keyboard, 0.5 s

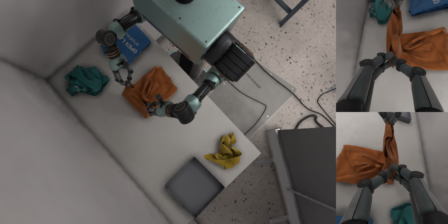R -192 1131 263, 28 70 -65, -66 -35 -66, 0, tips 0 -8 146, 12 5 148, -12 7 147. L -78 1130 148, -62 75 22, 66 35 66, 0, tips 0 7 146, 12 -5 147, -12 -6 147. Base. Camera 1322, 0 99 10, 100 0 0

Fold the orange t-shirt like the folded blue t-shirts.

R> d47 f32 w46 k3 e1 j3 L> d45 f32 w45 k4 e1 j3
